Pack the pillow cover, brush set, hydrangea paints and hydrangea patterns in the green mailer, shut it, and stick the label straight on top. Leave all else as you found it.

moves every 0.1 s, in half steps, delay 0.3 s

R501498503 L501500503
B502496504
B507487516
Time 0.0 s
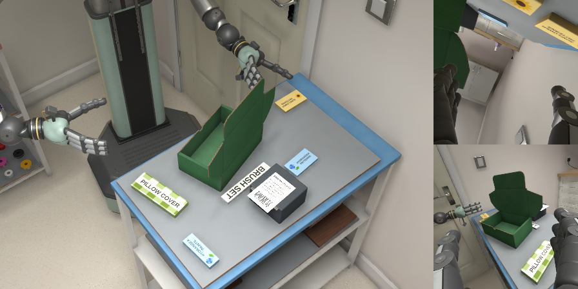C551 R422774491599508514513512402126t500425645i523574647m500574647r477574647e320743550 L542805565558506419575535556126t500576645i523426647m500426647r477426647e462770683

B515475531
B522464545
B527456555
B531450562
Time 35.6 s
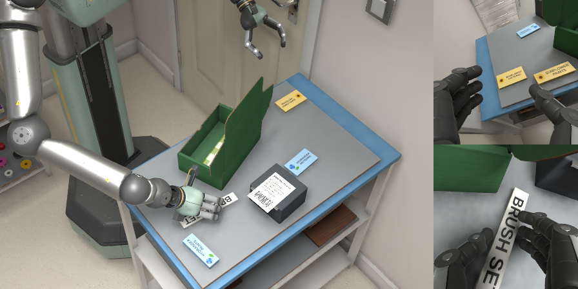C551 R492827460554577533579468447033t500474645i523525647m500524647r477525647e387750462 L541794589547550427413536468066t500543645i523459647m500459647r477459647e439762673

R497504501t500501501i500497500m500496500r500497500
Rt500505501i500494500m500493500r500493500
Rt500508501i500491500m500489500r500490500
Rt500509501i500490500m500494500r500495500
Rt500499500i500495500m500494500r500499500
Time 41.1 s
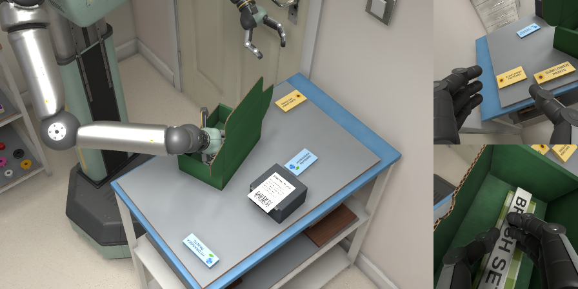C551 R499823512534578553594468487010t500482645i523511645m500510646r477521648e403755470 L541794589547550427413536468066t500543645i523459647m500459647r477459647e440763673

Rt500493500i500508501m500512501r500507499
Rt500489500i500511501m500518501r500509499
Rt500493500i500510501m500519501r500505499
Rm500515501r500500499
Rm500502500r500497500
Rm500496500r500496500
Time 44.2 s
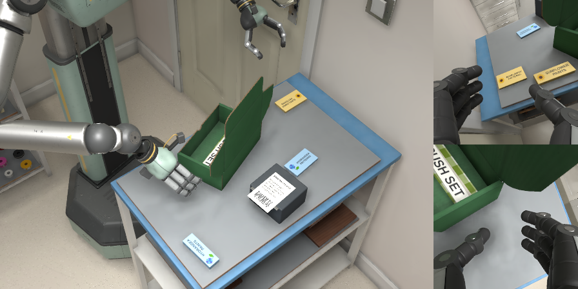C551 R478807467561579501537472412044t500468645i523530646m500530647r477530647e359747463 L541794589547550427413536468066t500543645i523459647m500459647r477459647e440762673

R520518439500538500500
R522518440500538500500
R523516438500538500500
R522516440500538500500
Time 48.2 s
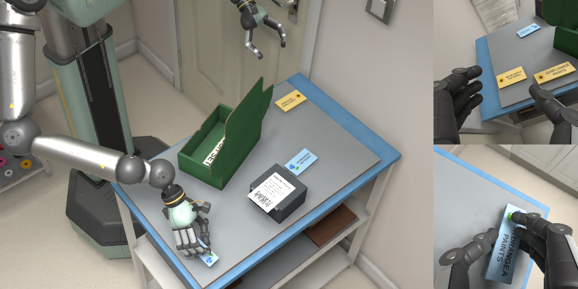C551 R488824428544578456461472412019t500481644i523516645m500518645r477524647e377759470 L542794589547550428413536468066t500543645i523459647m500459647r477459647e440762673

R478478560503464502500i500498500
R480478561503462499500r500486496
R479480563501462498500
R478478560500464500500
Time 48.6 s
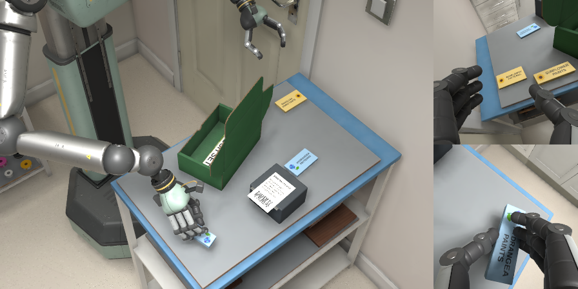C551 R485815438551579468482473405019t500482644i523516645m500518645r477524647e370755467 L541794589547550427413536468066t500543645i523459647m500459647r477459647e440763673

R478476560500462500500
R481476560500462500500
R483478561500464500500
R484478562500464500500
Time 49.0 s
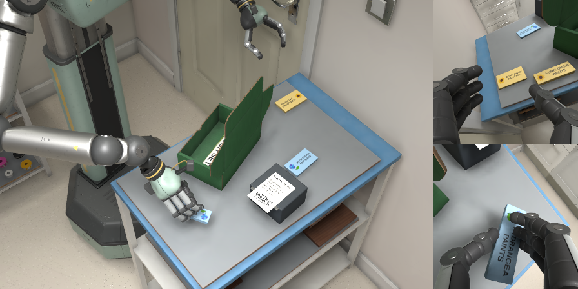C551 R481810452558580483509474404019t500482644i523514645m500518646r477524647e363751465 L541794589547550427413536468066t500543645i523459647m500459647r477459647e440763673

R487478561498462499500
R492480558498462499500
R498482559498464499500e512490489
R505484559498464499500
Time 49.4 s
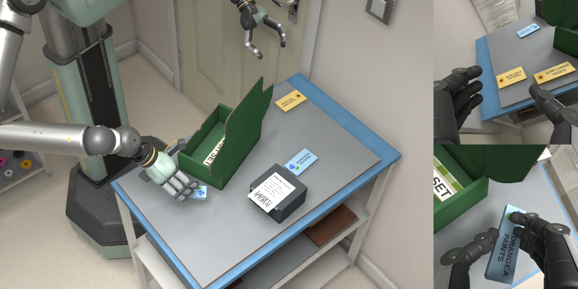C551 R477806465561580500534473410019t500482644i523514645m500518646r477524647e359747464 L541794589547550427413536468066t500543645i523459647m500459647r477459647e440763673

R515488559498464499500
R523494559500464500500
R530496559500464500500
R534498560500462500500
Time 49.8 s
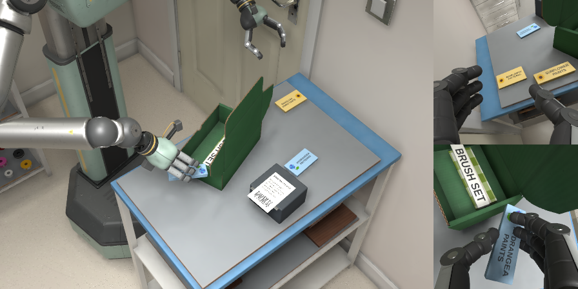C551 R478802478559579515558472423019t500482644i523514645m500518646r477524647e360746462 L541794589547550428413536468066t500543645i523459647m500459647r477459647e440763673

R537498559498462499500
R537500559498464499500
R537500559500464500500
R537500559503464499500
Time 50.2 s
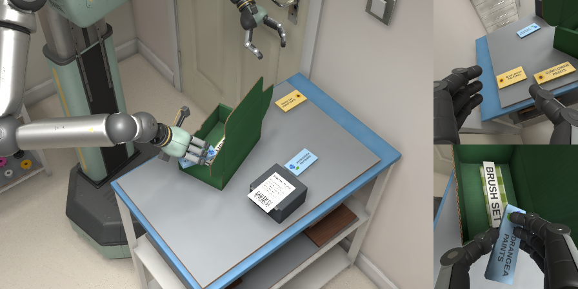C551 R485802491553579531576471442019t500482644i523514645m500518646r477524647e372749461 L541794589547550428413536468066t500543645i523459647m500459647r477459647e440763673

R538500558503464499500
R538500555503464499500t500510496m500501501r500485495
R531498543503470499500
R525498531502478501500
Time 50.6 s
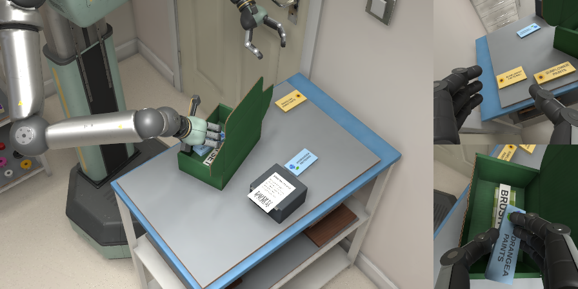C551 R493803504543579544589471464019t500482644i523514645m500518646r477524647e388751463 L541794589547550428413536468066t500543645i523459647m500459647r477459647e440763673

R512498518500488500500
hold
hold
hold
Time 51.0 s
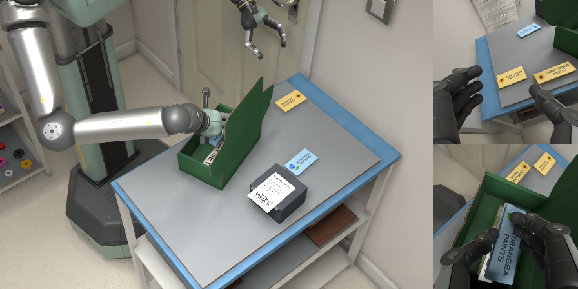C551 R500803512533578553594472482019t500482644i523514645m500518646r477524647e403750465 L542794589547550428413536468066t500543645i523459647m500459647r477459647e440763673

hold
hold
R498516499500502500500
R496534499
R494550501
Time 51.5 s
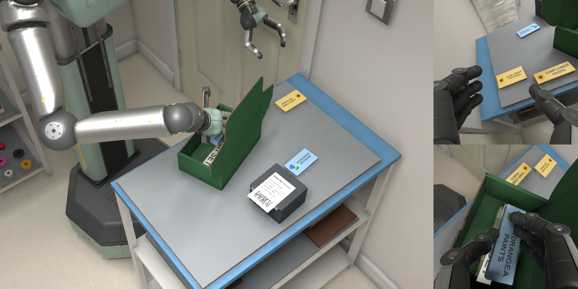C551 R500803513533578553594472483019t500482644i523514645m500518646r477524647e405749466 L541794589547550427413536468066t500543645i523459647m500459647r477459647e439763673

R497558501
R497556501
R498544499
R497528498500502500500t500508497i500501500m500502501
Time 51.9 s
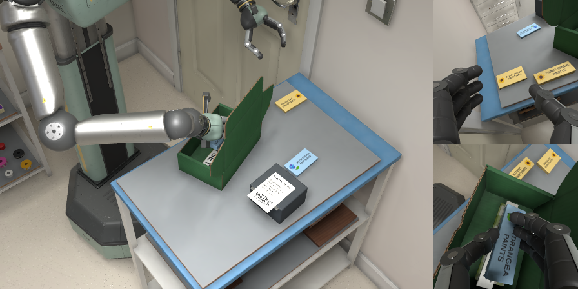C551 R500809512533578553594472482019t500482644i523514645m500518646r477524647e404752467 L541794589547550427413536468066t500543645i523459647m500459647r477459647e439763673

R496516499t500504499r500490497
R497510501500500500500t500502499m500500501r500497499
Rt500500499m500500501r500501500
Rt500500499m500501501
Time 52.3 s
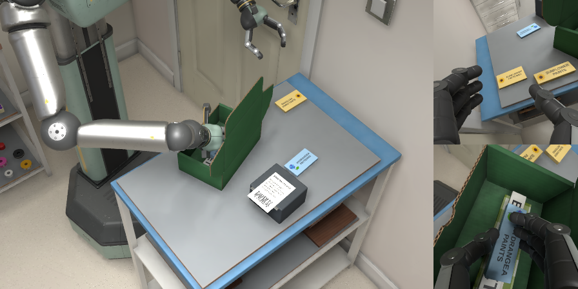C551 R500819512533578553594472482019t500482644i523514645m500519646r477524647e403754470 L542794589547550427413536468066t500543645i523459647m500459647r477459647e440763673

Ri500501500m500502501r500501500
Rt500500499i500502500r500501500
Rt500498500i500504500m500505501r500504500
Rt500493501i500509501m500510502r500507500
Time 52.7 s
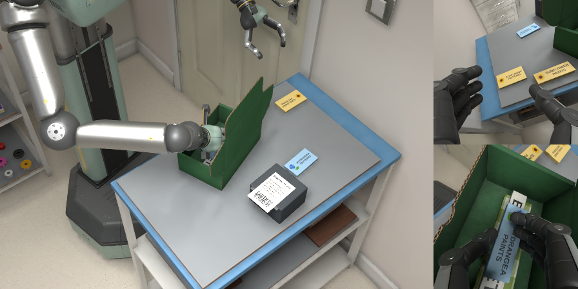C551 R500820512534577554594471482021t500480644i523515645m500518645r477525647e403755470 L541794589547550427413536468066t500543645i523459647m500459647r477459647e440763673

Rt500491501i500509501m500511502r500506499
Rt500493501m500512503r500502500
Ri500505501m500510502r500498499
Rm500507502r500497500
Rm500503501
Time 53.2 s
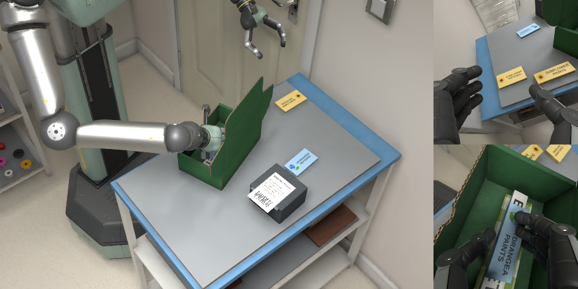C551 R500820512534577554594471482030t500475644i523522645m500523645r477530647e403755470 L541794589547550427413536468066t500543645i523459647m500459647r477459647e440763673

Rm500499500r500498500
Rm500495499r500498500
Rm500494499
hold
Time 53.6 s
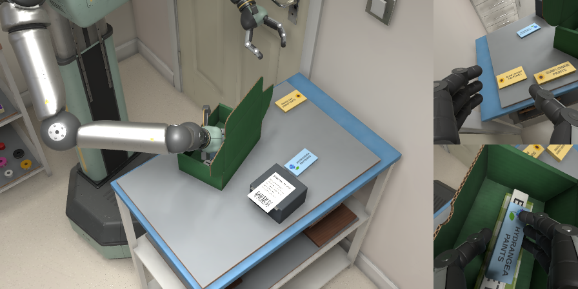C551 R500821512533578554594472482044t500472645i523527646m500533648r477529647e403755470 L542794589547550427413536468066t500543645i523459647m500459647r477459647e440763673

R497496501
R497484501
R494468498m500497499
R483446489m500499500
R469432474
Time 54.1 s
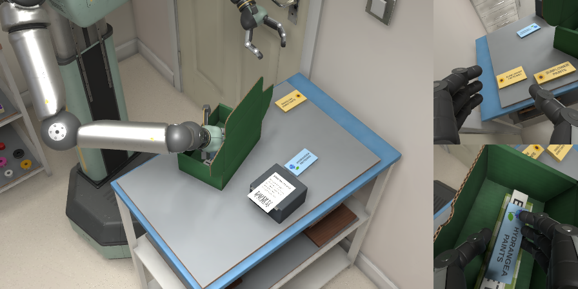C551 R500820512533578554594472482040t500471645i523527646m500529647r477527647e403755470 L542794589547550427413536468066t500543645i523459647m500459647r477459647e440763673

R454438454498500499500
R444454437e445456453
R440470425e442446451
R441482419e447446457
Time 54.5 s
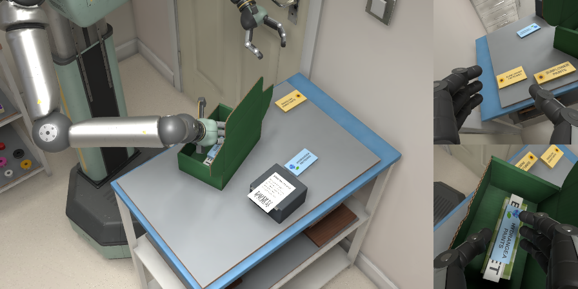C551 R497810510534578553594472482038t500471645i523527646m500527647r477527647e400752466 L542794589547550427413536468066t500543645i523459647m500459647r477459647e440763673

R443486417e450448463
R444486418502500501500e453456473
R443486420
R449488426
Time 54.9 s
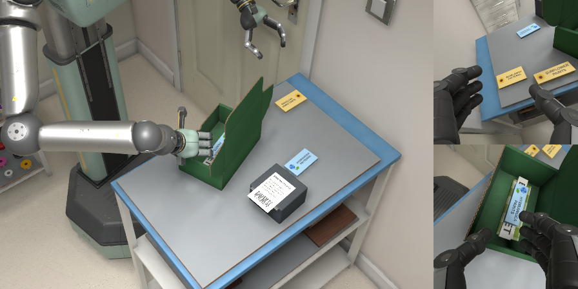C551 R483803492534578553594471482038t500471645i523527646m500527647r477527647e387742457 L541794589547550427413536468066t500543645i523459647m500459647r477459647e439762673

R462490442
R474494463e487480491
R487496484e496484492
hold
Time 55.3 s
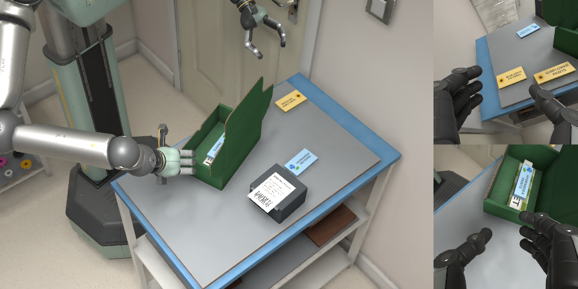C551 R473800477534578553594472481038t500471645i523527646m500527647r477527647e377734452 L541794589547550427413536468066t500543645i523459647m500459647r477459647e439762673

hold
hold
hold
hold
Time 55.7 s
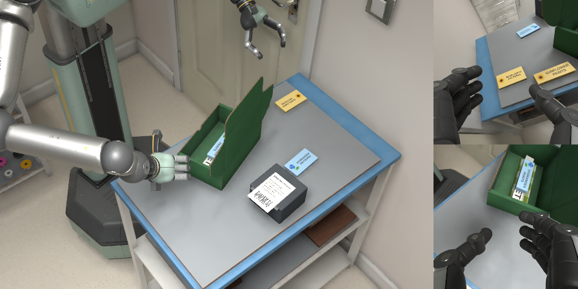C551 R469799472534578553594472481038t500471645i523527646m500527647r477527647e375730451 L541794589547550427413536468066t500543645i523459647m500459647r477459647e440762673

B500496496
B500486483
B500473465
B499461450
B499453440
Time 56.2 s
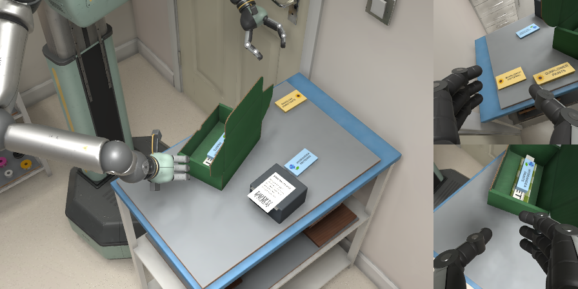C551 R469799472534578553594472481038t500471645i523527646m500527647r477527647e374731450 L541794588547550427412536468066t500543645i523459647m500459647r477459647e440762672

B498450437
B498454442
B499462451
B500475466
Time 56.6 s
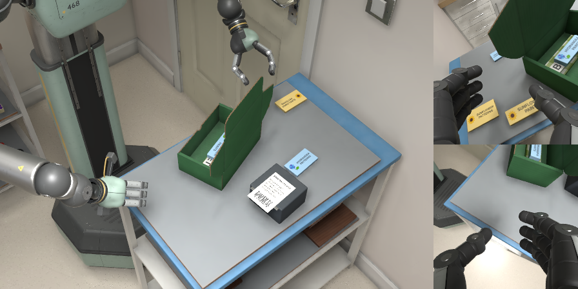C551 R437800450542578547590472466038t500471645i523527646m500527647r477527647e345730445 L527794553535550421408537483066t500543645i523459647m500459647r477459647e440762656

B500490485
hold
hold
hold
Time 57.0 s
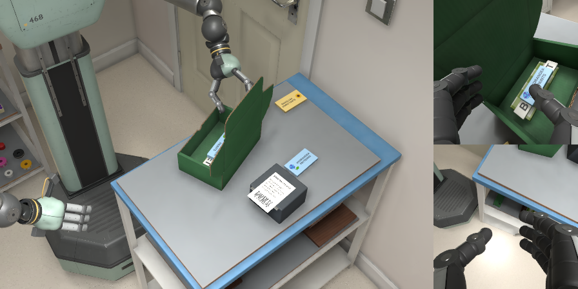C551 R408799436548577541585472455038t500471645i523527646m500527647r477527647e314731444 L511794527525550417407537495066t500543645i523459647m500459647r477459647e439762638

hold
hold
hold
hold
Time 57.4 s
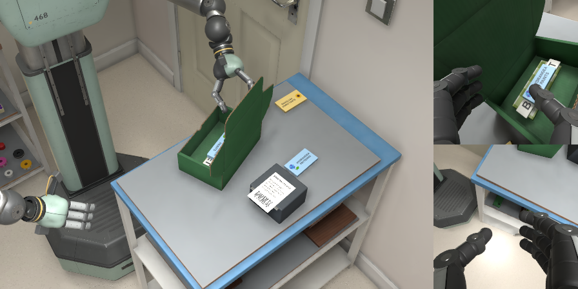C551 R410799438547578541585472455038t500471645i523527646m500527647r477527647e314731444 L513794529524550417407536494066t500543645i523459647m500459647r477459647e439762638

hold
L509500516503502499500
L516502533507504500500
L528506558512506501500
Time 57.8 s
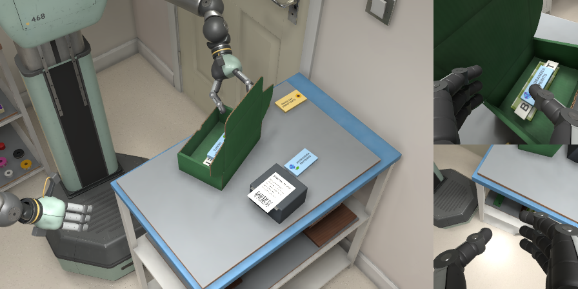C551 R409799437548578541585472455038t500471645i523527646m500527647r477527647e313731444 L512794528524550417407537495066t500543645i523459647m500459647r477459647e439762638

L541508579516508501500
L550508587519510501500
L558510585522512500500
L570512565526514501500
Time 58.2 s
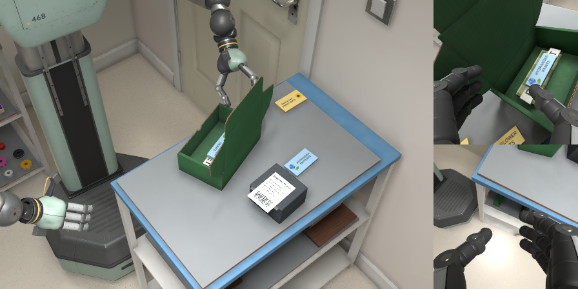C551 R409799437548578541585472455038t500471645i523527646m500527647r477527647e313731444 L517795537522555420407537500066t500543645i523459647m500459647r477459647e443759642

L582514539532518500500
L585514503532520500500
L587514472532520500500
L581514449532520500500
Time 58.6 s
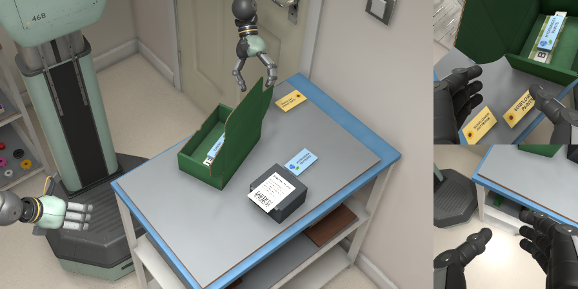C551 R409799437548578541585472455038t500471645i523527646m500527647r477527647e313731444 L530798553514569429408535516066t500543645i523459647m500459647r477459647e459748649

L574514437530520499500
L554510445524514497500
L533508459518510495500
L519508465514508497500
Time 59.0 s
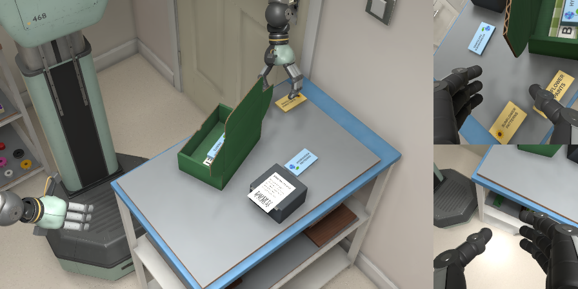C551 R410799437547578541585472455038t500471645i523527646m500527647r477527647e313731444 L549803546504584445412528537066t500543645i523459647m500459647r477459647e490738640

L521510466514508497500
L520514463514508497500
L516518455514510497500
L511520452517510497500
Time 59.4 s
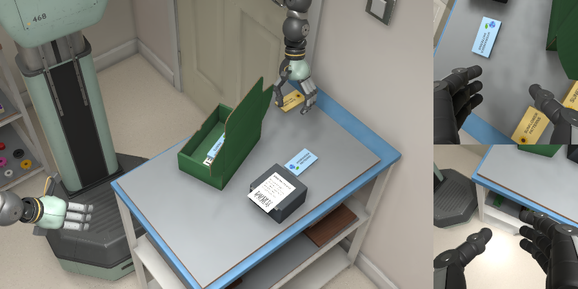C551 R410799437548578541585472455038t500471645i523527646m500527647r477527647e313730444 L556806536501590457416524548066t500543645i523459647m500459647r477459647e509728626

L511520449517510497500
L507522437521512497500
L504526423527514496500
L502528412529514496500
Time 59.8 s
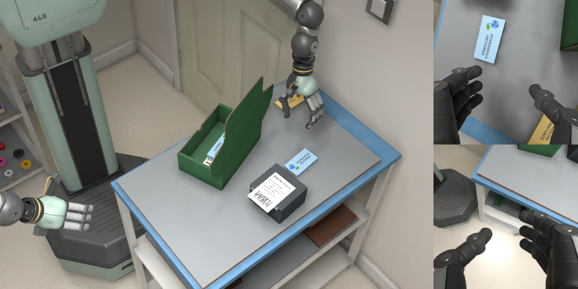C551 R410799437547578541585472455038t500471645i523527646m500527647r477527647e313731444 L561810527501595468420520556066t500543645i523459647m500459647r477459647e515731611

L499532410529514496500
L499530424527512496500e497476348
L497526454519508496500e493474389
L500518483509504497500
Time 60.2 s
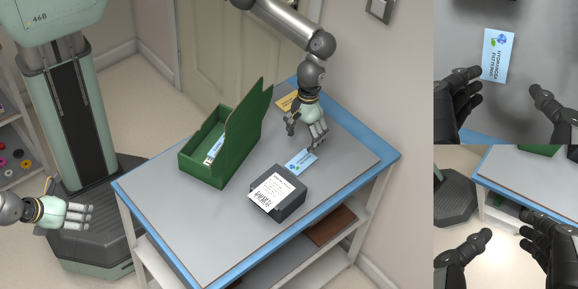C551 R410799437547578541585472455038t500471645i523527646m500527647r477527647e313730444 L562816514500599483425511566066t500543645i523459647m500459647r477459647e519736583

L497510498
hold
L499498502500500500500
hold
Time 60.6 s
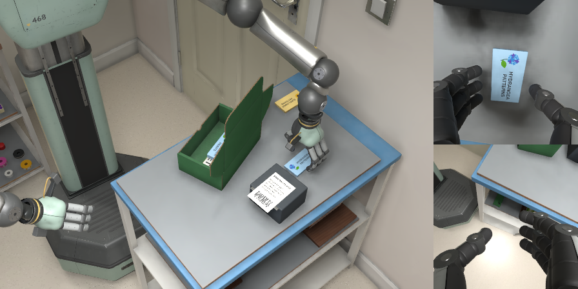C551 R409799437548578541585472455038t500471645i523527646m500527647r477527647e313730444 L562823502501600498430502572066t500543645i523459647m500459647r477459647e517733560

hold
hold
hold
hold
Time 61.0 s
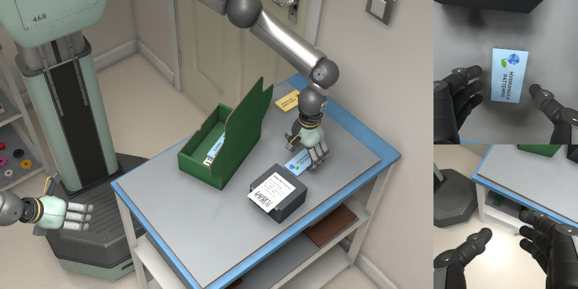C551 R410799437548578541585472455038t500471645i523527646m500527647r477527647e313730444 L562823502501600498430502572066t500543645i523459647m500459647r477459647e517733559

L495496504
hold
hold
hold
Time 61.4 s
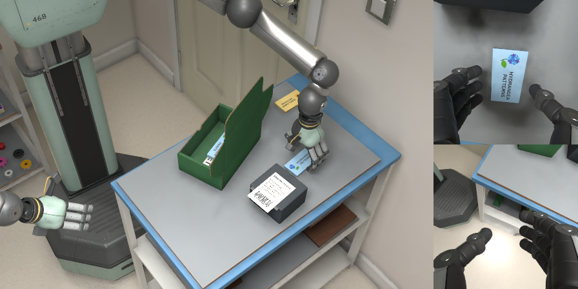C551 R410799437548578541585472455038t500471645i523527646m500527647r477527647e313730444 L562823502501600498430502572066t500543645i523459647m500459647r477459647e517733559

L499506502
L499516502500502500500
L497520501
L497518501t500498500i500502500m500502500r500502500
L496516502t500496500
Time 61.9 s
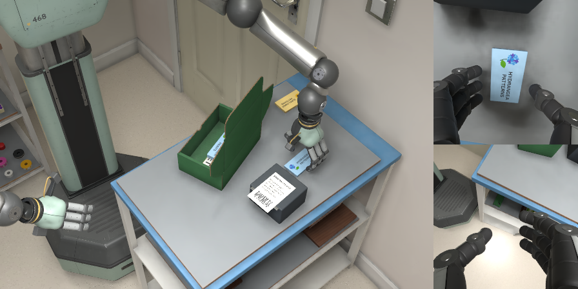C551 R410799437548578541585472455038t500471645i523527646m500527647r477527647e313730444 L562823502501600498430502572066t500543645i523459647m500459647r477459647e517733559

L496512502499500497500t500499500i500501500m500501500r500501500
L498506503t500496500i500502500m500502500r500502500
Lt500500501i500501500m500501500r500501500
Lt500498500i500502500m500502500r500502500
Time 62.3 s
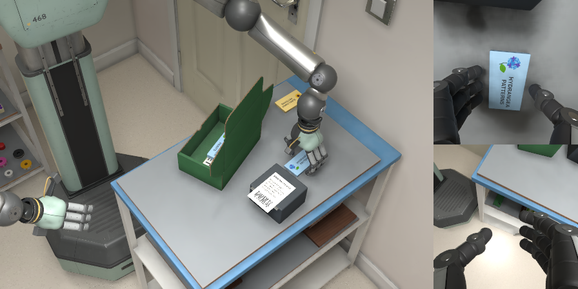C551 R410799437548578541585472455038t500471645i523527646m500527647r477527647e313730444 L562828502501600498431502572064t500542645i523460647m500460647r477460647e516734557

L497500501t500495500i500505500m500505500r500505500
Lt500492500i500508500m500508500r500508500
Lt500489500i500511500m500511500r500511500
Lt500497500i500501500m500501500r500501500
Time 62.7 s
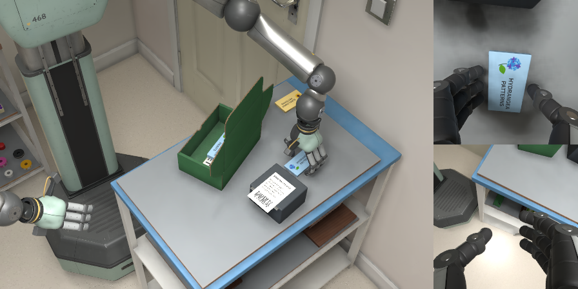C551 R409799437548578541585472455038t500471645i523527646m500527647r477527647e313730444 L562829502502600498431502572061t500540645i523462647m500462647r477462647e516735558

Lt500492498i500502499m500502499r500502499
Lt500487497i500503499m500504499r500504499
Lt500486497i500506499m500506499r500506499
Lt500486497i500507499m500507499r500508499
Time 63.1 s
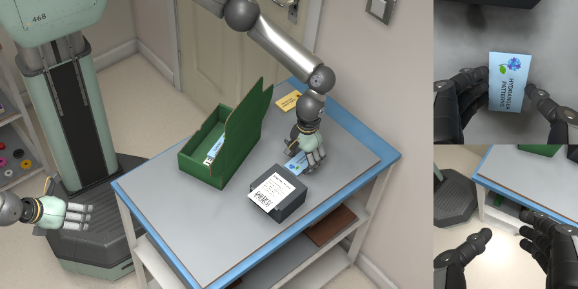C551 R409799437548578541585472455038t500471645i523527646m500527647r477527647e313730444 L562829502502600499431502572051t500536645i523468647m500468647r477468647e516734557

Li500508499m500508499
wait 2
L498484503
L499468509
L503450531498502499500
L508440556498502496500
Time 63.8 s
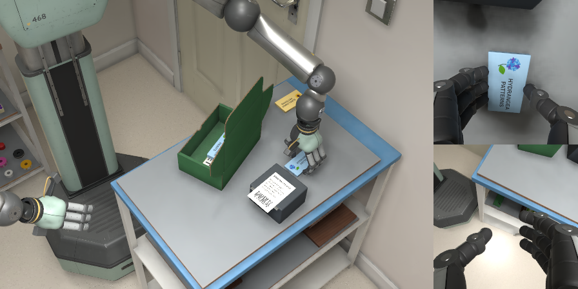C551 R410799437548578541585472455038t500471645i523527646m500527647r477527647e313730444 L562829502502600498431502572048t500534645i523468646m500468646r477468646e516735558

L514438579496502495500e527474598
L514444589496502495500e527454606
L512446596496502495500e523438608
L511448594496504495500e514432604
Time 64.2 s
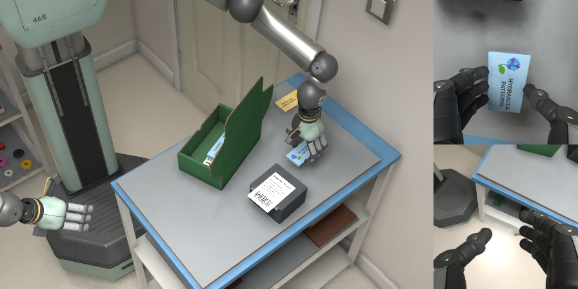C551 R410799437548578541585472455038t500471645i523527646m500527647r477527647e313730444 L563820508504600498432504573048t500534645i523468646m500468647r477468647e519733569

L502450596496504495500e504434604
L491454595498504496500
L475458594498504496500
L461464592
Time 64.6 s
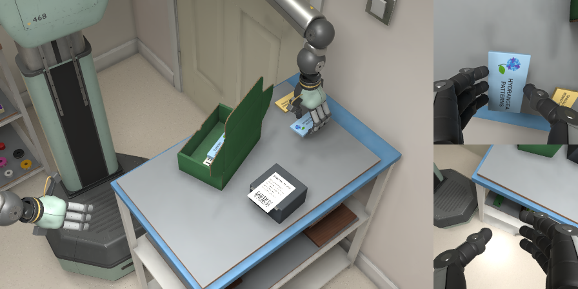C551 R410799437548578541585472455038t500471645i523527646m500527647r477527647e313730444 L567808528508600495433509574048t500534645i523468646m500468647r477468647e524721593

L446470587500504500500
L432476579500504500500
L417486557500504500500
L404494541500504500500
